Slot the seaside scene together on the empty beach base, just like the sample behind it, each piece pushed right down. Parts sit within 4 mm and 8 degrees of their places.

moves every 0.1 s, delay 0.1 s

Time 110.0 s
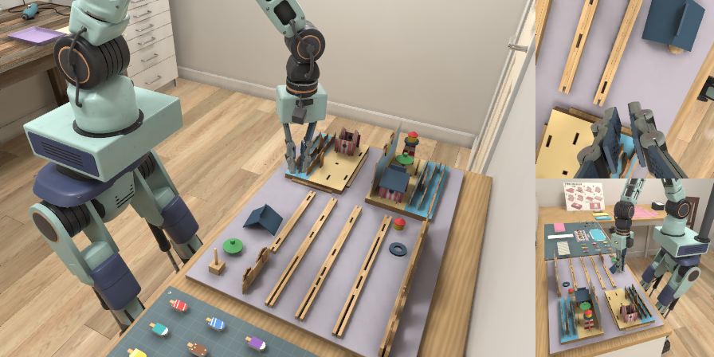C537 R516638446500600500401500487013e459503439

R476505469500518500500
R477505471500518500500
R477505472499518500500
R478505473499517501500
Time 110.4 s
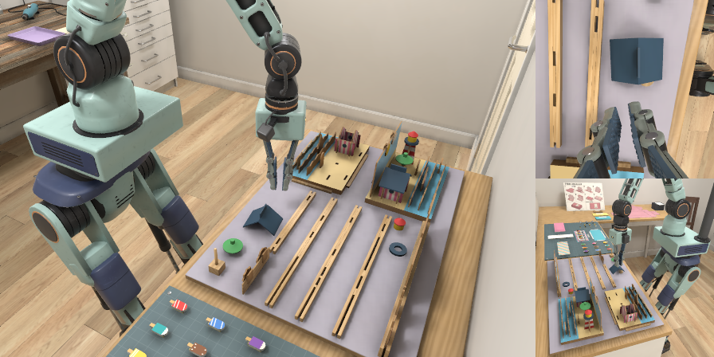C537 R505640433500600500401500515013e453500436

R481505478500514501500
R487504483500510500500
R492503490500506500500
R496502495
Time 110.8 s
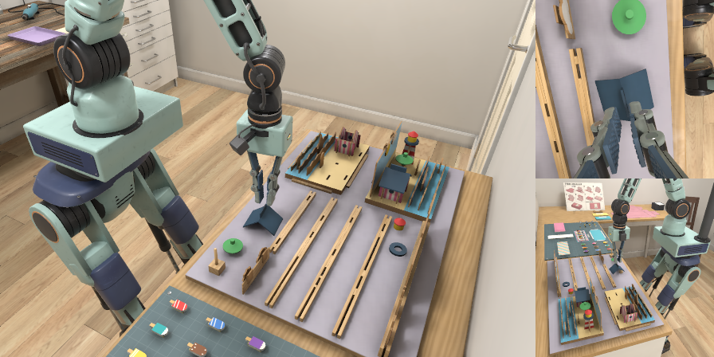C537 R498642424500600500406500533013e450499434

R499502498499501501500
hold
R500500500500500500500
hold
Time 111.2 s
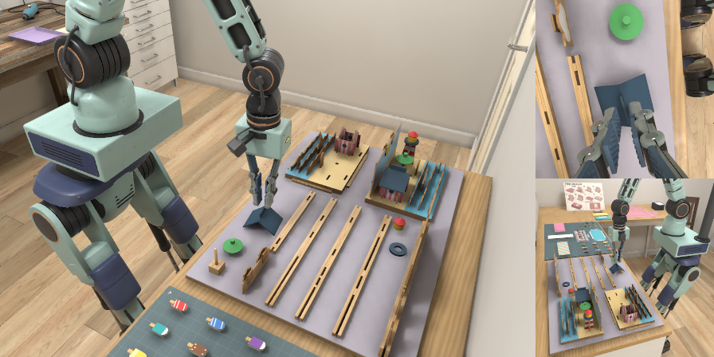C537 R498643423499600499406499535013e451500434

hold
R500500501500500500505
hold
hold
